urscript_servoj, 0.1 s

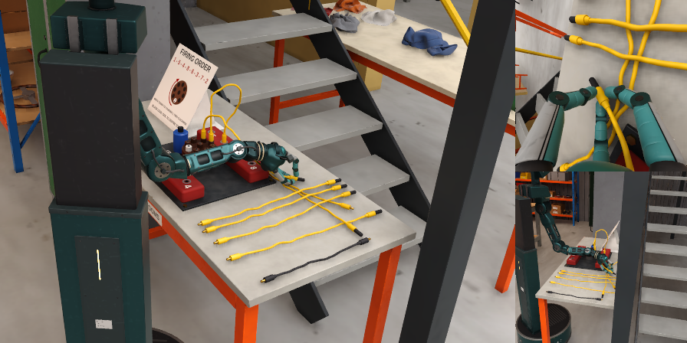R joints 59 15 79 -40 -16 -139, 354 -526 884, 24 -63 -74, -25 70 -67, 15, tips 0 -16 153, 13 8 153, -14 8 153. Torso joints 707. Base. Camera -1489 -389 1952, 87 -1 -50, 2 -100 6
servoj([1.0309, 0.2668, 1.3820, -0.6930, -0.2780, -2.4325])
rq_move(229)
set_thumb([0.000, -0.016, 0.153])
set_index([0.013, 0.008, 0.153])
set_middle([-0.014, 0.008, 0.153])
set_torso([0.707])
set_base([0.000, 0.000, 0.0000])

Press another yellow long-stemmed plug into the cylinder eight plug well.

servoj([1.0361, 0.2579, 1.3830, -0.6966, -0.2604, -2.4333])
rq_move(255)
set_thumb([0.000, -0.001, 0.145])
set_index([-0.006, -0.003, 0.140])
set_middle([0.003, -0.002, 0.141])
set_base([0.000, 0.000, -0.0001])
